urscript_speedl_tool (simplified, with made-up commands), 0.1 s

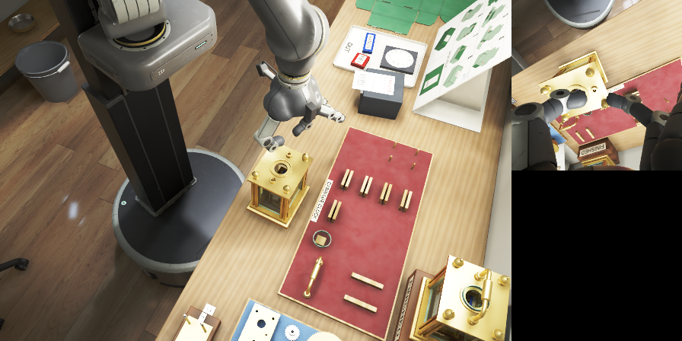R 65 694 554, 0 100 0, 81 0 58, 27, tips 0 -26 158, 30 125 157, 0 24 160, -30 125 157. Base. Camera 885, -1 83 56, 100 1 0

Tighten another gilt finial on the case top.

speedl(in_tool([-0.066, 0.018, -0.010, -0.01, 0.00, -1.38]), a=5)
rq_move(209)
set_thumb([0.000, 0.000, 0.000])
set_index([0.000, 0.000, 0.000])
set_middle([0.000, 0.000, 0.000])
set_ring([0.000, 0.000, 0.000])
set_base([0.000, 0.000, 0.00])
